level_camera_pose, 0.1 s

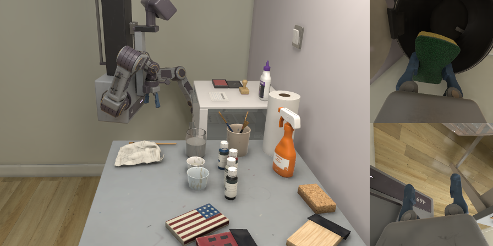R -150 576 1576, 0 100 0, 71 0 -71, 72. L 141 966 2061, 28 96 3, -92 26 30, 42. Base. Camera 1381, 1 40 92, 100 -2 0
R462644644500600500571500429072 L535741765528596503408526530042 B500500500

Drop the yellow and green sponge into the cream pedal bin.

L536756765533594502411530534040
